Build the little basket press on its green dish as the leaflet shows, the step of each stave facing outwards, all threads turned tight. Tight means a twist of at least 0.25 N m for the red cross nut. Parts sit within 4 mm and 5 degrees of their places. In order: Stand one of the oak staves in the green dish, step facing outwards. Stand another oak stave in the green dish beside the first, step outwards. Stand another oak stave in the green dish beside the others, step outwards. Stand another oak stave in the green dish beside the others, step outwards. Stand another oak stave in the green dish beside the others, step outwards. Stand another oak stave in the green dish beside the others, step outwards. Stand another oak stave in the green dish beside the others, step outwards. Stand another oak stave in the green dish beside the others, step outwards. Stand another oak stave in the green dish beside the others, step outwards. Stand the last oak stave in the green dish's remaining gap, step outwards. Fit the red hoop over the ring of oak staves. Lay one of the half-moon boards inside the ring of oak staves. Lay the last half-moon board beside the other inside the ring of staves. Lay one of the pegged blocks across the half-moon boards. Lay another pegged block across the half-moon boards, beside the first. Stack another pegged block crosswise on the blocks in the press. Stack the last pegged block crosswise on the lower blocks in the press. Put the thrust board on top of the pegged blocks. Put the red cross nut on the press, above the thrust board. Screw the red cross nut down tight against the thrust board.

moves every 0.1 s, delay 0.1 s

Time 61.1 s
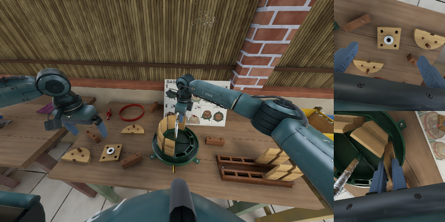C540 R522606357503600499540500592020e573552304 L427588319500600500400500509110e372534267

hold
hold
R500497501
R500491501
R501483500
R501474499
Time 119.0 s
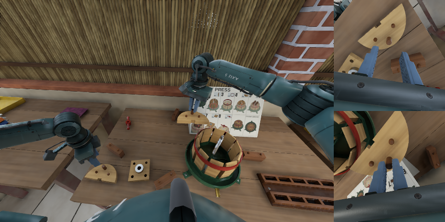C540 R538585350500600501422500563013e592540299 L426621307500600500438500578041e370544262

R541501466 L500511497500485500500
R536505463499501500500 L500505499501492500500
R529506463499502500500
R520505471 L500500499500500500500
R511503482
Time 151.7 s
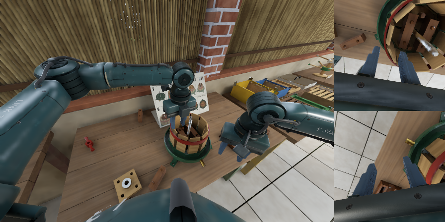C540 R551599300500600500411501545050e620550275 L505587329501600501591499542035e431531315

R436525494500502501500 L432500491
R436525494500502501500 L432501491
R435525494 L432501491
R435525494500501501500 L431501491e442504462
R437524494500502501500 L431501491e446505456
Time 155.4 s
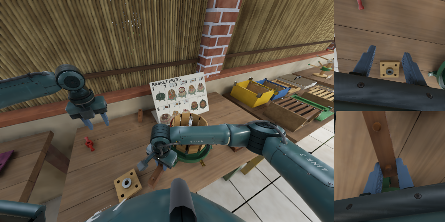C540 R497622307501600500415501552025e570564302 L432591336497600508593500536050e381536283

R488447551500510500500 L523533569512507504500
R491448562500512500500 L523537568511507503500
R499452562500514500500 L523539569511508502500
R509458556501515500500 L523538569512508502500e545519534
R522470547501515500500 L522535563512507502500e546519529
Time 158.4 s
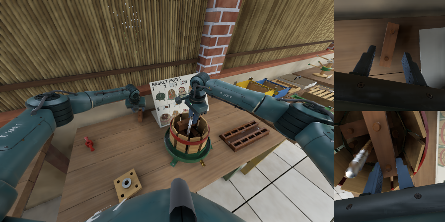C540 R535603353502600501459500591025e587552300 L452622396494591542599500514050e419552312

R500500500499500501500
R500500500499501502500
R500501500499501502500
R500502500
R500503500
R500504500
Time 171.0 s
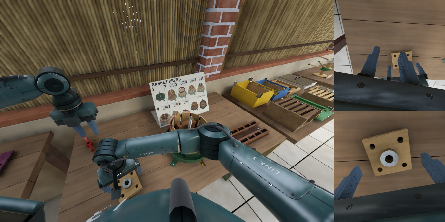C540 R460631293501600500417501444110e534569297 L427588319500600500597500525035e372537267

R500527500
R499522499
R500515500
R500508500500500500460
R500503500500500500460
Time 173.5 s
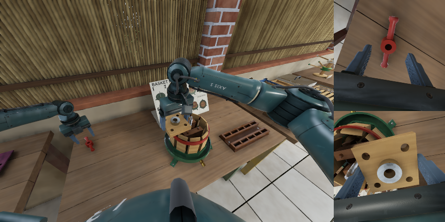C540 R516582332500600500410500457093e584540302 L389630343500600500573500568064e376545275

R535504526501503500500
R523505517500502500500
R512502509
R504501503
hold
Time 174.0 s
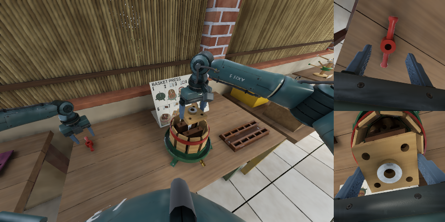C540 R530583342500600500408500460093e590540299 L389629343500600500573500568064e376545275

R500500500
hold
R500501499
R500505499
R500511499
R499519499
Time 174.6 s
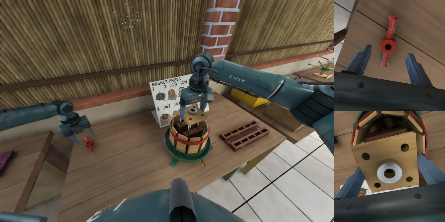C540 R530584342501600500408501460093e590541299 L389629343500600500573500568064e376545275

R499524500
R500525500
R501520499
R500513500
R500507500
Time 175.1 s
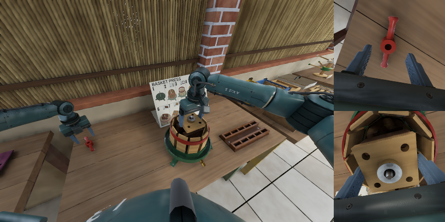C540 R530596342501600500408500460093e591547299 L389629343500600500573500568064e376545275

hold
R500500500
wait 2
R500500500
R500502500
R500503501
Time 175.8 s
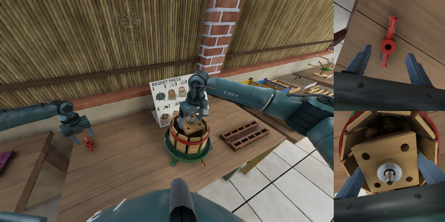C540 R530598342501600500408501460093e591547299 L389629343500600500573500568064e376545275

R500504501
R500504500
R500504499
R500504499
R500504500
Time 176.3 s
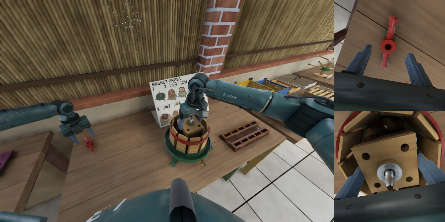C540 R530601342501600500408501460093e591548299 L389629343500600500573500568064e376545275

R500503500
hold
R500501500500500500500
hold
hold
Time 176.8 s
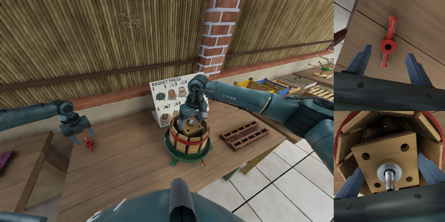C540 R530601342500600499408500460093e591549299 L389629343500600500573500568064e376545275

R500500500
R500501500500500500513
hold
hold
hold
R500496500 L500502499500499500500
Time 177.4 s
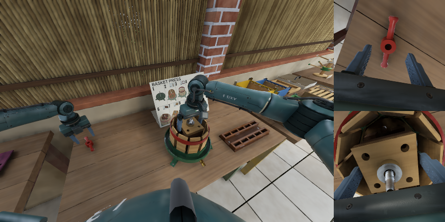C540 R530602342500600499408500460106e591549299 L389629343500600500573500568064e376545275

R500490500 L500505498500497500500
R501481500 L500510498499497500500
R504471498500501500500 L500516499499498500500
R512471492500505500500 L500520500
R524478485500510500500 L500521500
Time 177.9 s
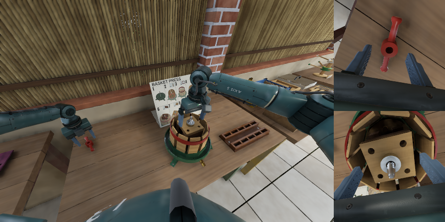C540 R533591341500600499407500463106e593544298 L389636342500600499570500571064e377547277

R539487476500515500500 L500517499
R550495469500520500500 L501511500
R556499465500523500500 L500505500501500500460
R558500464499524500500 L500502500501500500460
R558500463499524500500 L500501500500500500460
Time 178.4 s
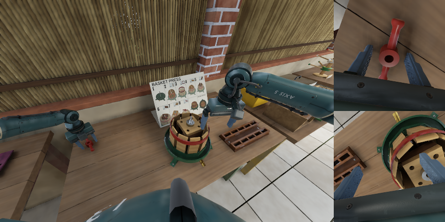C540 R559587324500600500400500500106e618543278 L389642342500600500570500571051e378549278

R558501463499523499500 L500500500500500500460
R556501464499522499500 L500500500500500500460
R551500467500521500500 L500500500500500500466
R541500475500517500500
R527500484499511499500
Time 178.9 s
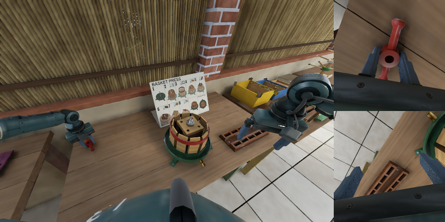C540 R587587306500600501408499539106e634543247 L389642342500600500570500571034e378549279

R514500492499505499500 L500496500
R505500497 L500491500
L506479500500498500500e497490497
R500500500500500500500 L516466500500496501500
L531455501500492501500
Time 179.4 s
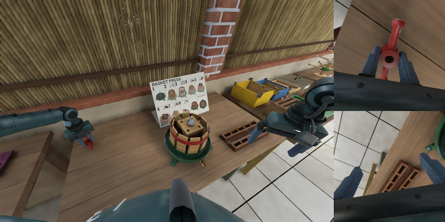C540 R591587303500600500410500543106e635542243 L392634342500600500568500573034e377546277

L547448500500488500500
L560445500500486500500
L566444500499484500500e511483518
L568445500499483500500e516479524
L569445500500483499500
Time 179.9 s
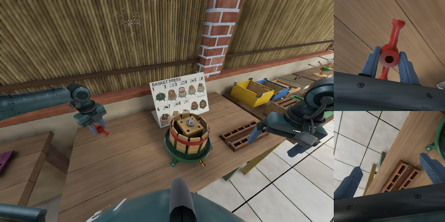C540 R591588303500600500410500543106e635542243 L424604342500600500546500589034e380537283

L569447499500483500500
L568452500500484500500
L569462500500483500500e539478534
L568475500500483499500e543480532
L568486500500483499500e546487530
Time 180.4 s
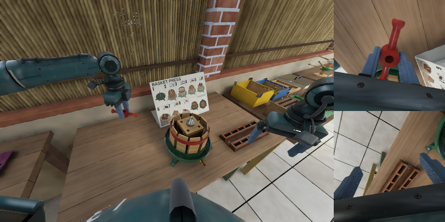C540 R591587303500600500410500543106e635542243 L461581342500600500515500599034e399526300

L568494500500483500500e551491528
L569499500500483500500e555493525
L568500500501483499500e557494520
L567500500501483499500e559496515
L568499500500483500500e564499511
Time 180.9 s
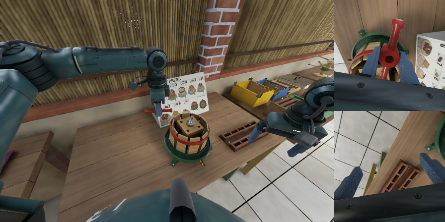C540 R591587303500600500410500543106e635542243 L499580342500600500483500599034e430522313

L565501500500484500500e562502506
L558506500501485499500e556504501
L546508501501488499500
L530508501501492500500
R500500500 L516505501
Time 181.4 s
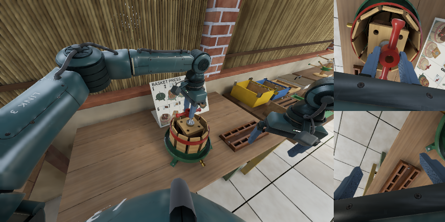C540 R591587303500600500410500543106e634542243 L527583342499600500460499592034e458524314

L505502501500499499500
hold
hold
hold
L500500500
L500502501
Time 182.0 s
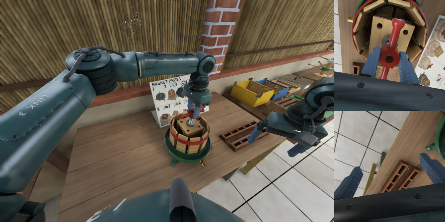C540 R591587303500600500410500543106e635542243 L529584342500600500459500591034e459525314

L500504501
L500504500
L500504500
L499504500
L499504500
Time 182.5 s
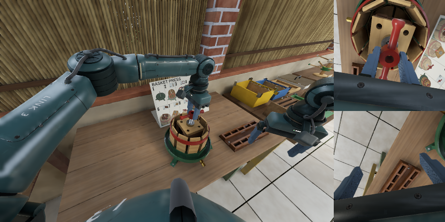C540 R591587303500600500410500543106e635542243 L529586343500600500459500591034e460527314

L500505500
L500505500
L500504500
L500504500
L500505500
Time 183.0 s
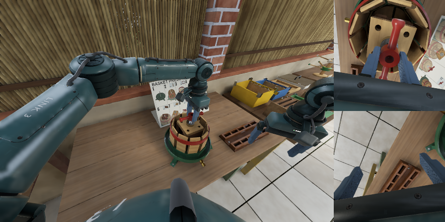C540 R591587303500600500410500543106e635542243 L529589343500600500459500591034e459528314

L501505500
L500499500
hold
hold
L501499500
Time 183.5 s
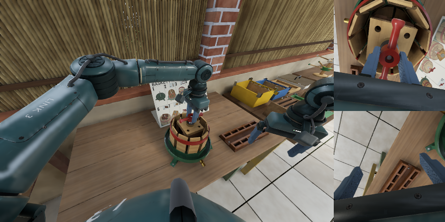C540 R591587303500600500410500543106e635542243 L529590343500600500459500591034e459529314

hold
hold
L501499500500502500500
L501500501500514500500
L501500501500528500500
L501500501500538500500
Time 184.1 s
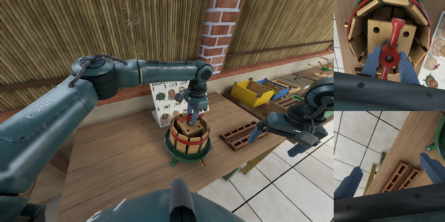C540 R591587303500600500410500543106e635542244 L529590343500600500479500598034e460530315

L501500500500545499500e500502501
L501500500500547499500
L501500501500548500500
L501500501500548500500e500503500
L501500501500547499500
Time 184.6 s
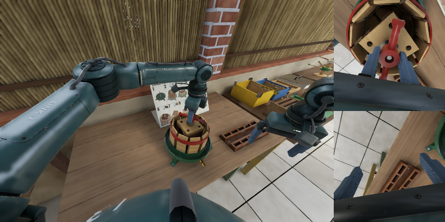C540 R591587303500600500410500543106e635542244 L529590343500600500561500579034e459531315

L501500501500547499500
L501500501500548500500e500502500
L501500501500548500500
L501500501499548500500
L501500501499547500500e502502500
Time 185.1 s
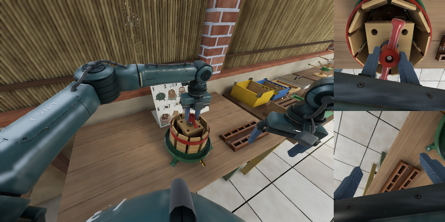C540 R591587303500600500410500543106e635542244 L529590343500600500600500501034e459533315

L501500501500546500500
L501500501500542500500
L501500501500534500540
L501500501500520500540
L501501500500507500540
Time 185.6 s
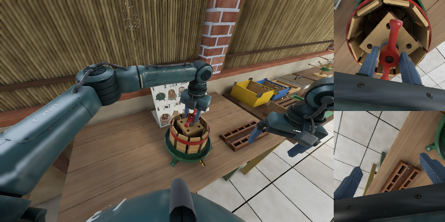C540 R591587303500600500410500543106e635542243 L529590343500600500580500440048e459535315

L500501499500501500540
L500500499500500500540
L500500500500500500540e501497500
L500500500500500500535e501497500
Le501498500
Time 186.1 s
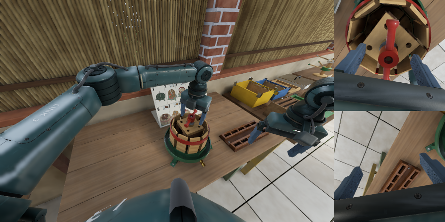C540 R591588303500600500410500543106e635542243 L529591343500600500579500439093e459534315

L500500500
hold
hold
hold
L512501504
L525501506
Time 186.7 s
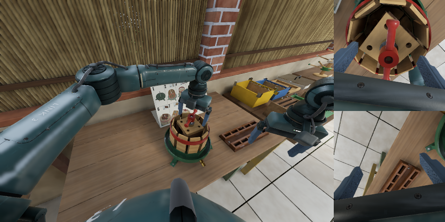C540 R591587303500600500410500543106e635542243 L529590343500600500579500439110e462534315

L534502503
L536502497500500500500
L534501487
L530500478
L519500468e507497497
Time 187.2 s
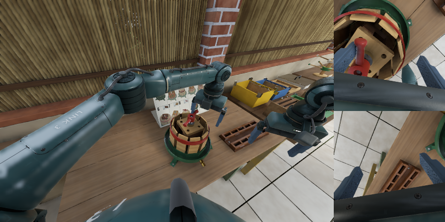C540 R591587303500600500410500543106e635542243 L547591341500600500579500439110e481536308

L505501462e487492505
L487501466e474494512
L473501473e464494514
L464500487e461497514
L461500501e460498511
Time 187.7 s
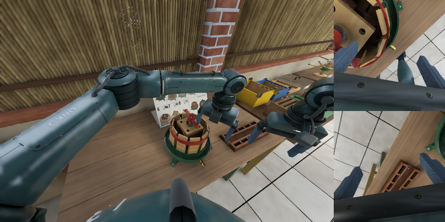C540 R591587303500600500410500543106e635542243 L543591324500600501579500439110e466533313

L468500518
L477501530
L493501537
L508501537
L523501529
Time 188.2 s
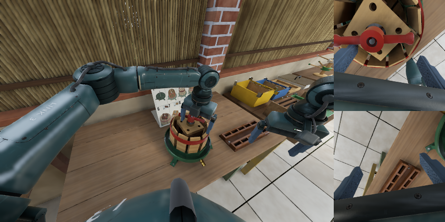C540 R591587303500600500410500543106e635542244 L532591337500600500579500439110e462534315

L534501518
L538501501
L536501485e534499484
L526501472
L513500464
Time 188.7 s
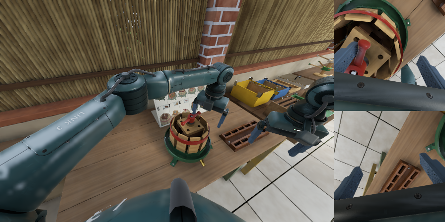C540 R591587303500600500410500543106e635542243 L549592339500600500579500439110e481536307

L496500464
L480500468
L468501480e461492514
L462501493
L464501510
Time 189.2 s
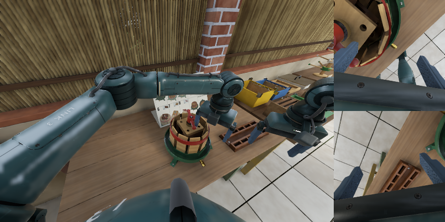C540 R591587303500600500410500543106e635542243 L541593324500600501579500439110e464533314

L471500524
L484501535
L500501538
L517501534
L529500525
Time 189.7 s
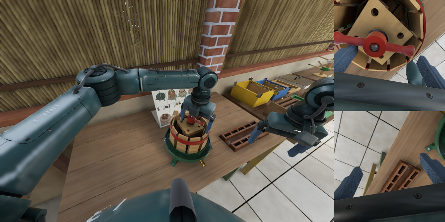C540 R591587303500600500410500543106e635542243 L532593339500600500579500439110e464536314

L536501509
L538501493
L532501478e527497487
L521500467
L504500463
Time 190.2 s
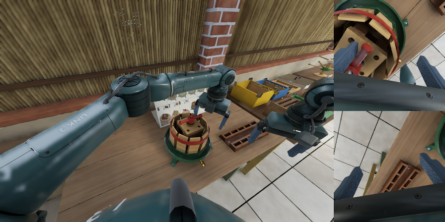C540 R591587303500600500410500543106e635542243 L550593337500600500579500439110e481536308

L488500464
L474500473
L465501485
L462501503e462496511
L466501518
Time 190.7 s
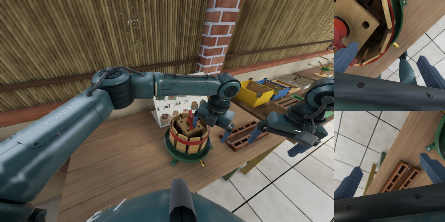C540 R591587303500600500410500543106e635542243 L539594324501600501579500439110e462534314

L478501530
L491501537
L508500537
L523501530
L534501516
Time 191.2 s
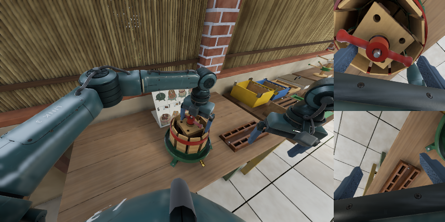C540 R591588303500600500410500543106e635543243 L534594341500600500579500439110e466537314

L539501502
L536500486
L527501473e519496491
L512501464
L497500462
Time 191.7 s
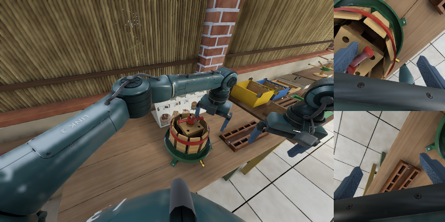C540 R591588303500600500410500543106e635542243 L550595335500600500579500439110e480537308

L483500469
L474500478
L474500489
L479500496
L488501499
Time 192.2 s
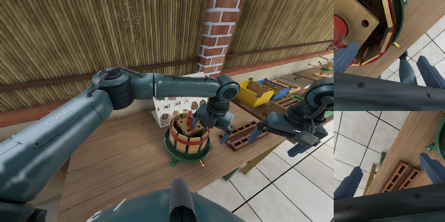C540 R591587303500600500410500543106e635542243 L540595323501600501579500439110e465535314

hold
L499500500
hold
hold
L498500501
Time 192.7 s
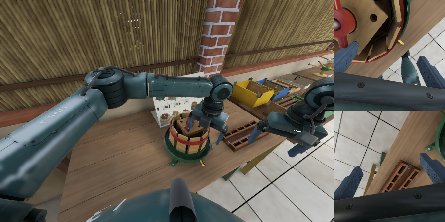C540 R591587303500600500410500543106e635542243 L538595323500600500579500439110e464536314

L496500502
L494500502
L494500502
L495500502e497497501
L495500503e496497501
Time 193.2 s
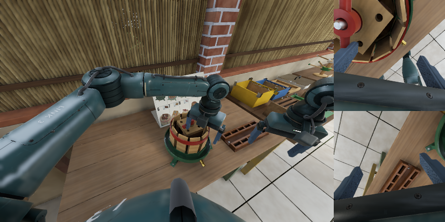C540 R591588303500600500410500543106e635543243 L536595324500600500579500438110e461536315

L495500503e497499501
L494500504e497500501
L495500504e496498500
L495500504e496500501
L496500504e498501501
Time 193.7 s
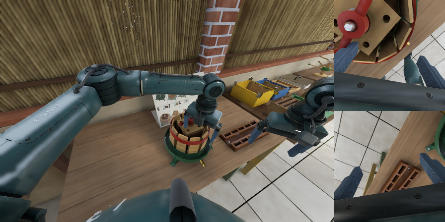C540 R591587303500600500410500543106e635542243 L533595326500600500579500439110e459535315

L496500505
L496501505
L496500506
L496500506
L495500507
